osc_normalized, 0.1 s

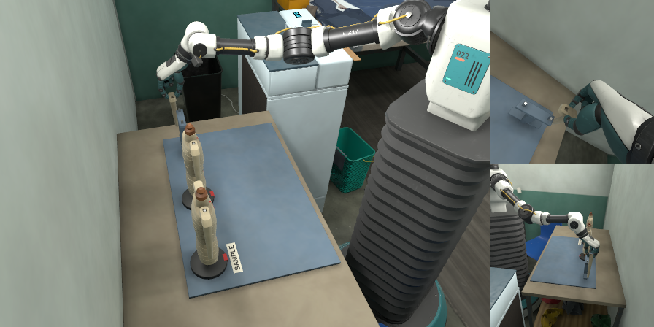R 423 -764 224, -3 -5 -100, 86 -52 0, 8, tips 15 31 124, 16 63 125, 7 45 63, -10 42 56, -22 42 51. Base. Camera 1062 234 979, -52 -52 -68, -71 70 0

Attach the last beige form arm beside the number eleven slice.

[0.085, 0.057, 0.049, -0.005, 0.009, 0.006, 1.00, 0.000, 0.000, 0.000, 0.000, 0.000, 0.000, 0.000, 0.000, 0.000, 0.000, 0.000, 0.000, 0.000, 0.000, 0.000, 0.000, 0.000, 0.000]
